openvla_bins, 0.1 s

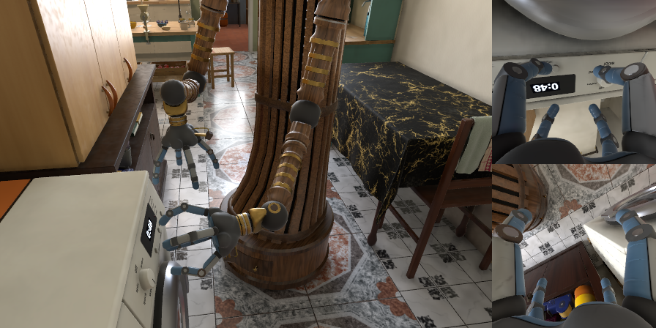R -209 29 1171, 8 91 41, -91 23 -35, 195, tips 0 -110 179, 109 0 179, 0 109 179, -109 0 179. L -191 207 849, -94 23 -23, 28 93 -23, 105, tips 0 63 179, 69 1 180, 0 -62 179, -62 0 179. Camera 1373, 0 -86 -52

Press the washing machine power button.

128 128 128 128 128 128 255 128 128 128 128 128 128 128 128 128 128 128 128 144 123 128 128 128 128 178 128 132 128 128 128 128 128 124 128 124 128 128
